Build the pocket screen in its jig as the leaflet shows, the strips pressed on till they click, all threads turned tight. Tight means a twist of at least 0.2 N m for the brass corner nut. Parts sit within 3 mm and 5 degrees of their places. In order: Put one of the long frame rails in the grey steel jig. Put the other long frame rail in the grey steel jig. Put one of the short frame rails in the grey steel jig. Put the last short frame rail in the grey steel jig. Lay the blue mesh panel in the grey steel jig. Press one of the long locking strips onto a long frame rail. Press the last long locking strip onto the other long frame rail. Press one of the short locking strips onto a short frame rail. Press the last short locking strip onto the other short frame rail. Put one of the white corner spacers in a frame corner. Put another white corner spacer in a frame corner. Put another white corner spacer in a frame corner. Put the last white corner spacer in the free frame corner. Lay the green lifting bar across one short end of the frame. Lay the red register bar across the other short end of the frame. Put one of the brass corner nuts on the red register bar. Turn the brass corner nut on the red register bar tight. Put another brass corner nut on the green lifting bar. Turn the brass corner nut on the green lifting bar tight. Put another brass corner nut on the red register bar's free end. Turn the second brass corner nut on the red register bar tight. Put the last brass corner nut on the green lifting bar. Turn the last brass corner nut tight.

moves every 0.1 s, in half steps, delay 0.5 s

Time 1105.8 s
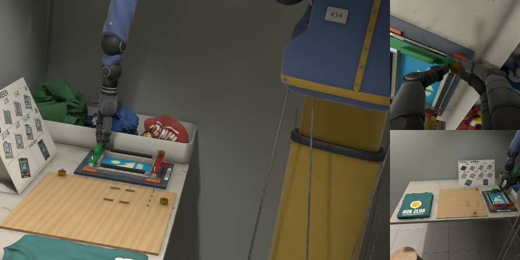C516 R442678793500600500458500591021t500477676i515521678m485521678e457483809

Rt500517494i500488495m500491495
R502498498500528500500t500514495i500490496m500493496
R502498498500568500500t500514494i500488495m500491496e503512510
R500496500500594500500t500517493i500486495m500489496
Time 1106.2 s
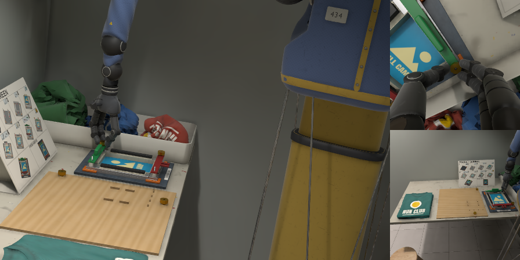C516 R442678794500600500425500566018t500477677i515519679m485516678e457483808

R500496500500602502500t500519492i500484494m500487495
R500496500500602502500t500521491i500482493m500485494
R498496500500604500500t500524489i500481492m500484493e505512514
R498496500500604500500
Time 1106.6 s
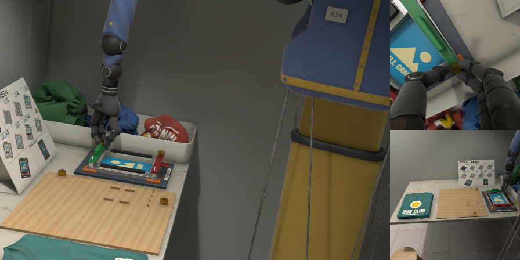C516 R443678794500600500434500575013t500480676i515518678m485514677e457483808

R498496502500604500500
R498496502500602500500i500481492e505510512
R500496504500604500500
R500496502502604502500
